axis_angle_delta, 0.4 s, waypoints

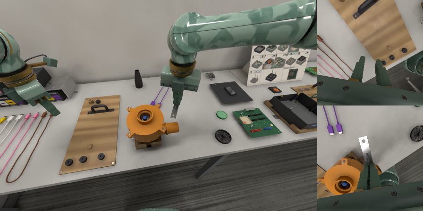R 476 -67 987, 0 -2 -100, -28 -96 2, 2. L 438 358 983, -1 -1 -100, -62 -78 1, 25. Base. Head 0 48. Camera 179 0 1291, 67 0 -74, 0 -100 0

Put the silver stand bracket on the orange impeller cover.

right position: -2.2 5.6 1.1; rotation: 0.01 0.02 1.00 24.1; gripper: 0.0
left position: 0.0 0.0 0.0
base: 0.0 0.0 0.0
